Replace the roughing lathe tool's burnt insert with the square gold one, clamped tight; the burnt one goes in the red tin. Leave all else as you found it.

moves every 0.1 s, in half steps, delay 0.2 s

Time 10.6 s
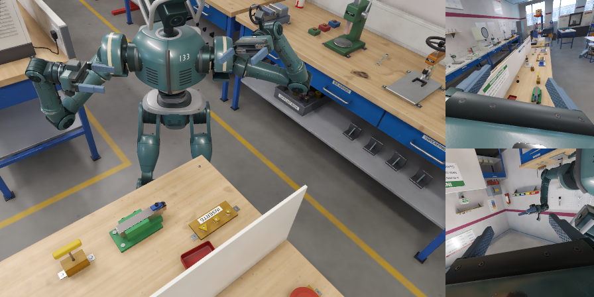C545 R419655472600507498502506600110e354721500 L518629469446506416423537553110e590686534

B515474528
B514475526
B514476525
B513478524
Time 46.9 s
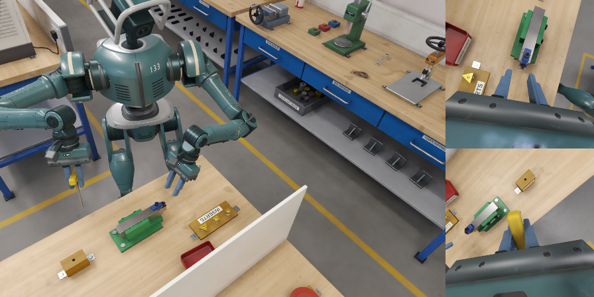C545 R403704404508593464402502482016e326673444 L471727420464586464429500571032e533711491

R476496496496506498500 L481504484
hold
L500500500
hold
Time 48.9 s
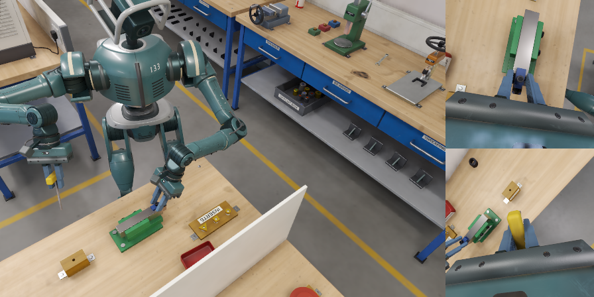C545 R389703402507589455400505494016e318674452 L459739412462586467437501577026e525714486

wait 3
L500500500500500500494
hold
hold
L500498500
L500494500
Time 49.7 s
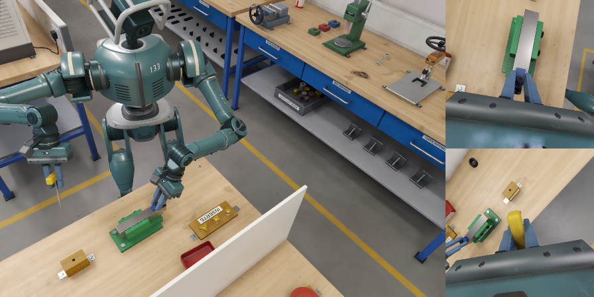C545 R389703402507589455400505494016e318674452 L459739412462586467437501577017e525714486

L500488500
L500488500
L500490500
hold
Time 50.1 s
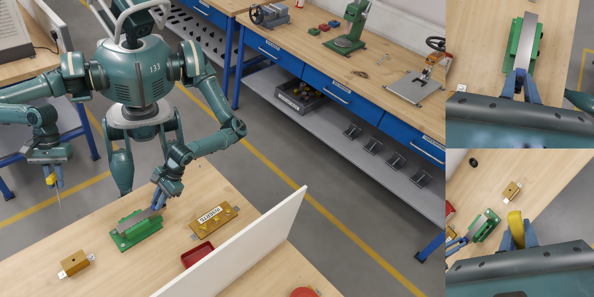C545 R389703402507589455400505494016e318674452 L459737412462586467437501577017e525714486

hold
hold
L487496489
L472492477
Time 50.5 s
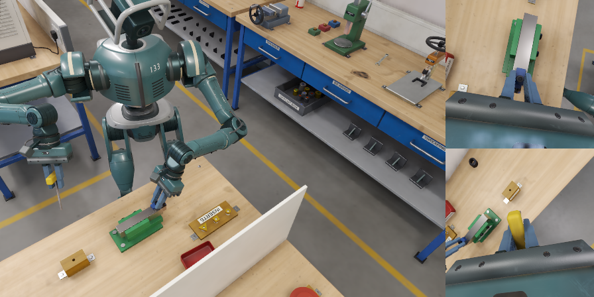C545 R389703402507589455400505494016e318674452 L459736412462586467437501577017e525713485

L461494467
L460500466
L470508474
L483514487
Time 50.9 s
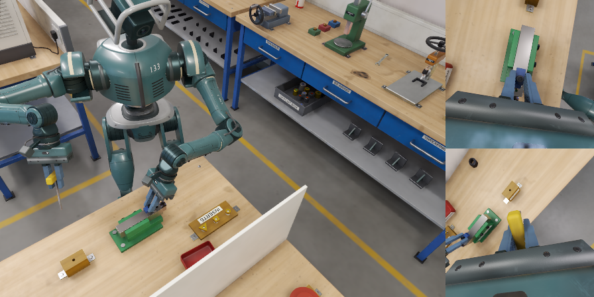C545 R389703402507589455400505494016e318674452 L453735407462586467437501577017e520712481

L492516495
L497514499498500501513
L500508500
hold
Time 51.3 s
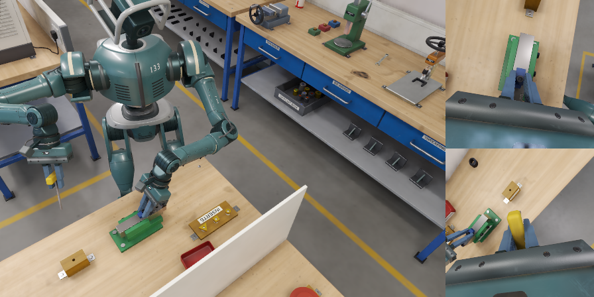C545 R389703402507589455400505494016e318674452 L449738404462586467437501577017e515711478

hold
L500500500
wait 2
L516488514
L534480529
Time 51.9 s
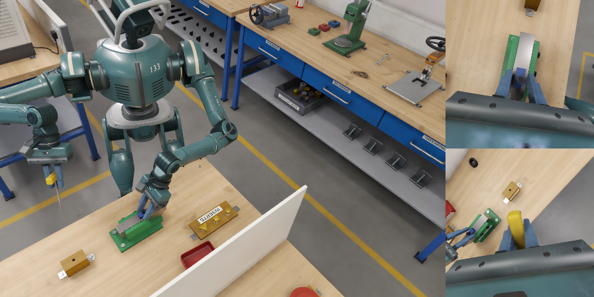C545 R389703402507589455400505494016e318674452 L449739404461586467437502577030e515712479

L554484542e549508534
L563496550e556514546
R500500500 L556500546e548512544
L539500533
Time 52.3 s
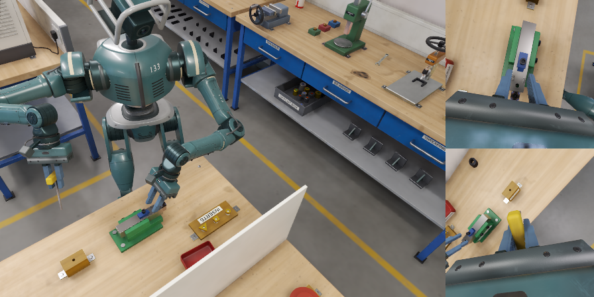C545 R389703402507589455400505494016e318674452 L458736411461586466436502577030e522713483

L518500517
L506502506502500499500
hold
hold
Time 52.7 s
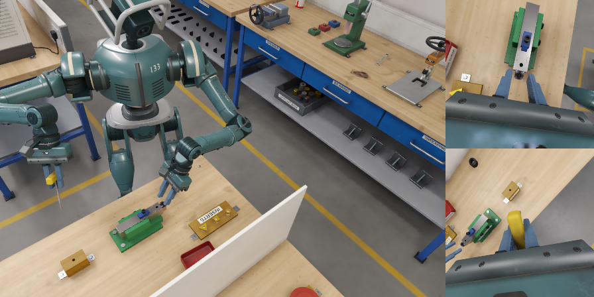C545 R389703402507589455400505494016e318674452 L465736417461586466437502577030e530714490

L498510497
L495522496502500499500
L496524498
L497520499502500499500
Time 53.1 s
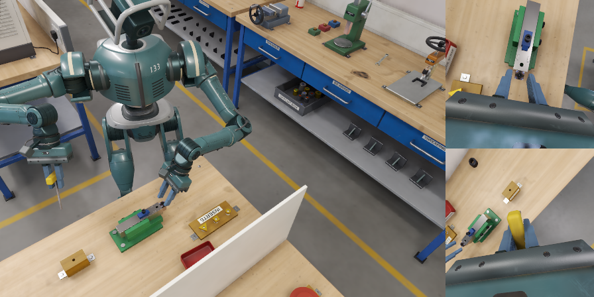C545 R389703402507589455400505494016e318674452 L465737416462586467436501577030e530715490

L500512500
hold
hold
L500498500500500500497
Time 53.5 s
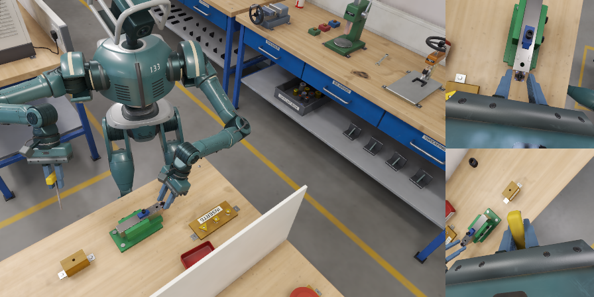C545 R389703402507589455400505494016e318674452 L464741416462587468436501577030e529716490

hold
L500498500500500500497
L500500500
L500500500500500500497
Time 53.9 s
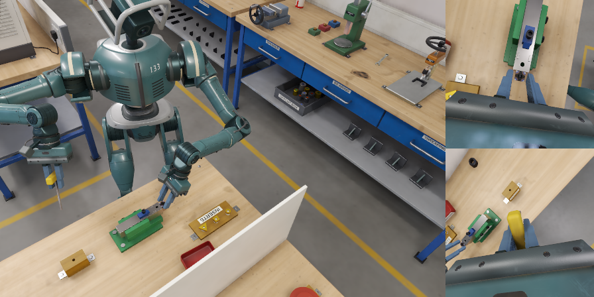C545 R389703402507589455400505494016e318674452 L464741416462587468436501577024e529716490

hold
L500500500500500500497
hold
L500500500500500500497
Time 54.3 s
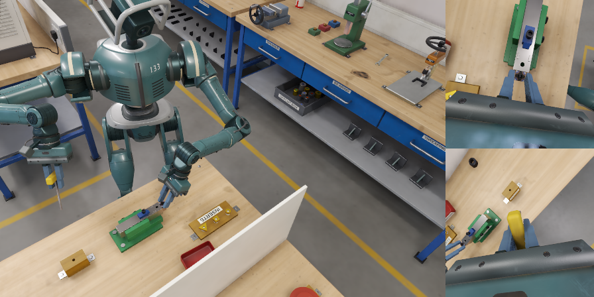C545 R389703402507589455400505494016e318674452 L464741416462587468436501577019e529716490

hold
L500500500500500500497
L500500500500500500497
L500500500500500500497
L500500500500500500497
hold
L500498500500500500497
L502490499
L502476499
L503456501
L506444499500496500500
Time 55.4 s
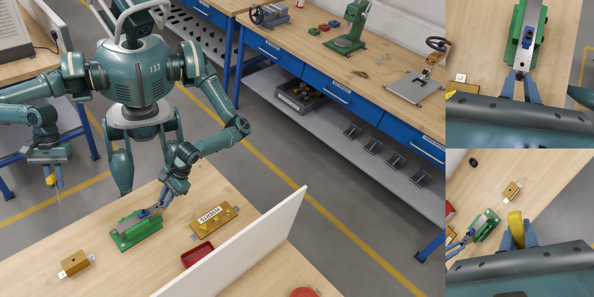C545 R389703402507589455400505494016e318674452 L464740416462587468437501577018e529716490

L523452479500484500500
L540470457500472500500
L548486445498466501500
L549498442498464501500
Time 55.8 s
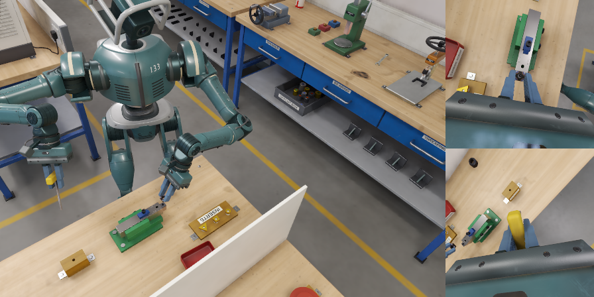C545 R389703402507589455400505494016e318674452 L466731416463587467434501575018e530711488

L549504442500464500500
L551502441500462500500
L551502441498462501500
L549504442498462501500
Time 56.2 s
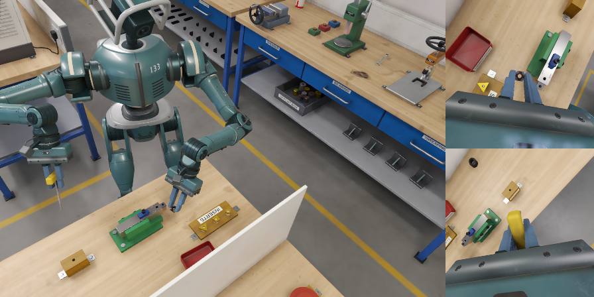C545 R389703402507589455400505494016e318674452 L477728402473586457416501554018e529708485

L549504442500462500500
L551504441499464498500
L555518436497470499500
L557532435498476501500
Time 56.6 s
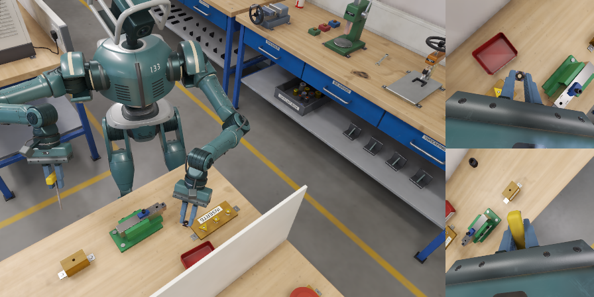C545 R389703402507589455400505494016e318674452 L487729391484586452405500531018e526705481

L544536450500486500500
L529530466499494498500
L513518483
hold
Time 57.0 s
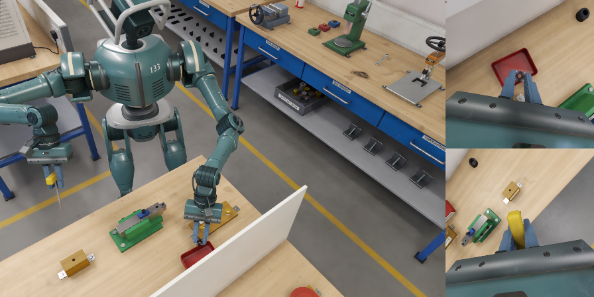C545 R389703401507589455400505494016e318674452 L499734377495586449400500510018e520702476

L502500499
hold
L500504500
L495520491
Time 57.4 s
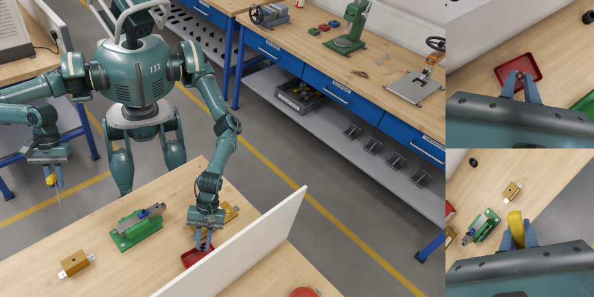C545 R389703402507589455400505494016e318674452 L501737374496586449400500509018e518702475

L492542484
L492558484
L494564490
L497556495
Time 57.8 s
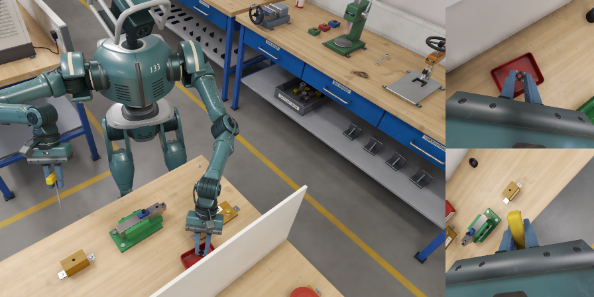C545 R389703402507589455400505494016e318674452 L500743372495586449400500509018e516702474

L500542500
L500524500
L500508500
hold
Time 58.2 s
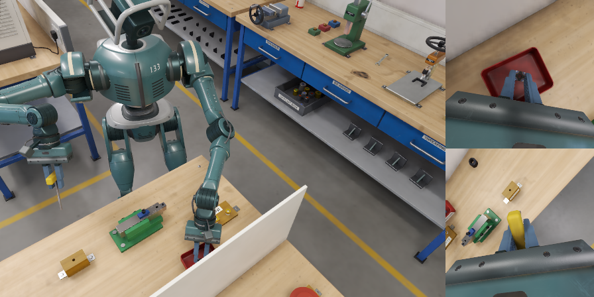C545 R389703402507589455400505494016e318674452 L500754371495586449400500509018e512706474

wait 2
L500502500
L500506500
L500510500
L500510500
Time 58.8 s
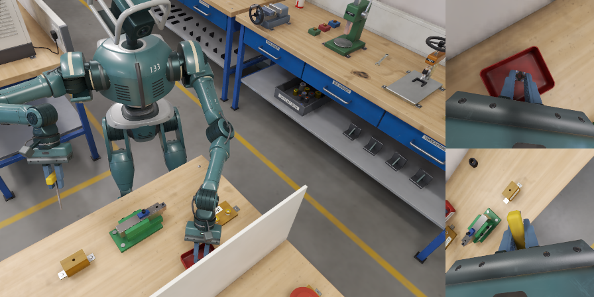C545 R389703402507589455400505494016e318674452 L500754371496586449400500509018e511706474

L500500500
hold
hold
hold
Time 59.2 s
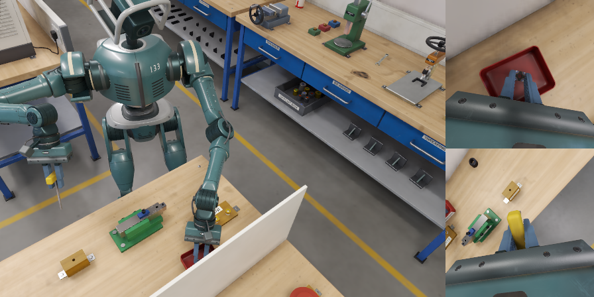C545 R389703402507589455400505494016e318674452 L500755371496586448400501509018e511706474

hold
L500500500
L500500500500500500510
hold
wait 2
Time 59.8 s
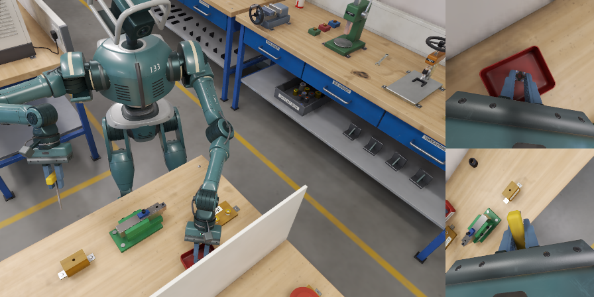C545 R389703402507589455400505494016e318674452 L500755371496586449400500509018e511706474

L500488500
L500462500
L501432502
L502408503500502500500
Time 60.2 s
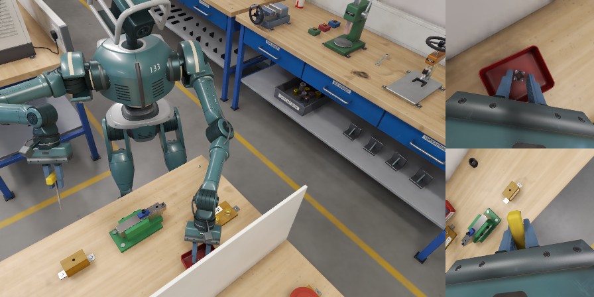C545 R389703402507589455400505494016e318674452 L500754371496586449400500509028e511706474

L505410511501510502504
L509436530501524502500
L513466544500534500500
L515486547500538500500
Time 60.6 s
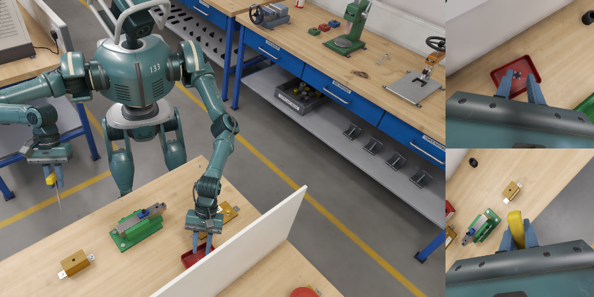C545 R389703402507589455400505494016e318674452 L500736372494586449401500512029e516700474

L515496547500538500500
L515500547500538500500
L513502548503538501500
L513500548503538501500
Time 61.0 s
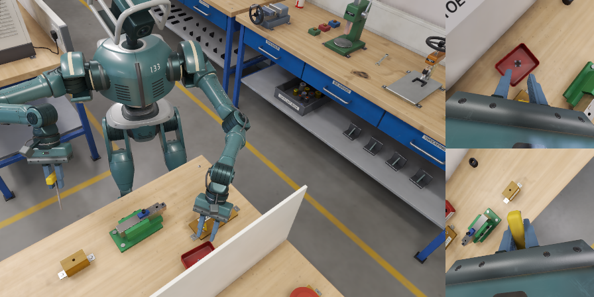C545 R389703402507589455400505494016e318674452 L503732382481586452407501538032e527701480

L514502550500538500500
L518504552500538500500
L520516560501534502500
L525538569501526502500
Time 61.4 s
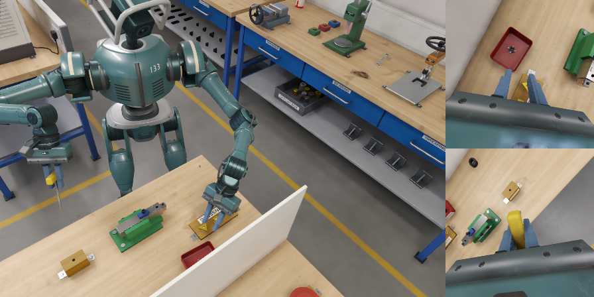C545 R389703401507589455400505494016e318674452 L506732393469586460422501562032e534703487

L527552568500516500500
L521546553
L511532533
Le500514512
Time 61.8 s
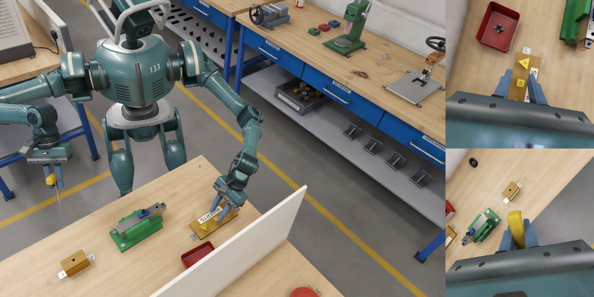C545 R389703402507589455400505494016e318674452 L511739407461586467436500577032e541708498

L501504502
hold
hold
L497518495502500499496
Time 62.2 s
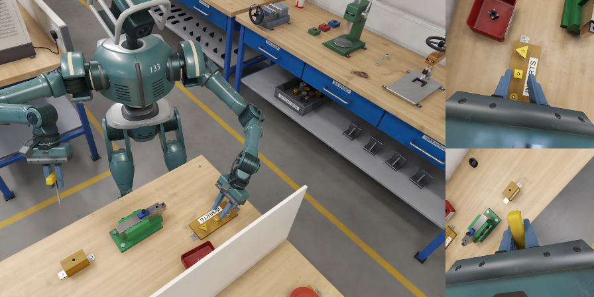C545 R389703402507589455400505494016e318674452 L513743411461586468436500577032e542711502

L493536492
L494538494
L499528498
L500516500
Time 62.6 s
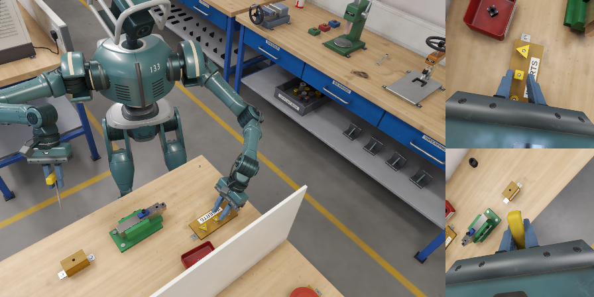C545 R389703402507589455400505494016e318674452 L512747410462587469436500577028e541712501

L498506501
hold
L500500500500500500497
hold
